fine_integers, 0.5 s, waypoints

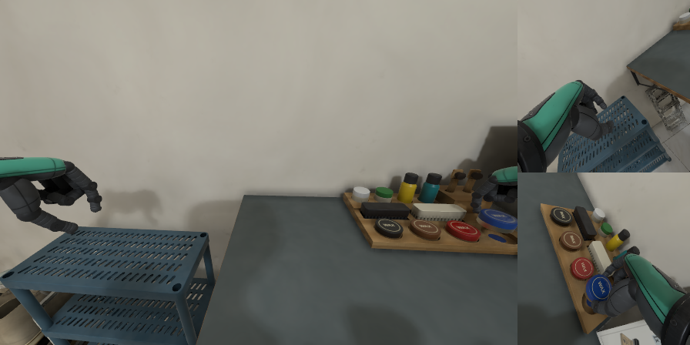R 603 -469 75, 0 0 -100, 76 64 0, 33, tips 15 13 124, 15 77 125, 7 45 63, -10 43 56, -22 42 51. L 432 328 159, 23 -15 -96, -95 16 -25, 14, tips 15 -26 124, 15 -68 125, 6 -43 74, -10 -40 66, -21 -39 60. Base. Head 6 10. Camera 204 10 342, 91 10 -40, 10 -99 -3
60323,-46932,7511,-13237,-28479,-5,3279,1450,1314,12436,1480,7734,12524,658,4452,6289,-1007,4334,5566,-2196,4201,5067,43246,32787,15940,-19368,23326,-4062,1450,1502,-2606,12425,1519,-6776,12535,645,-4335,7426,-997,-4020,6593,-2117,-3891,5960,0,0,0,1051,1743

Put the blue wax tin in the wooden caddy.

60327,-49092,5437,-13168,-28512,86,1753,1601,2938,12238,1631,6256,12265,658,4455,6281,-1019,4360,5546,-2145,4160,5152,43243,32804,15959,-19341,23317,-4095,1449,1502,-2629,12421,1493,-6895,12555,639,-4346,7449,-1003,-4011,6590,-2089,-3889,5960,24,11,0,966,1791
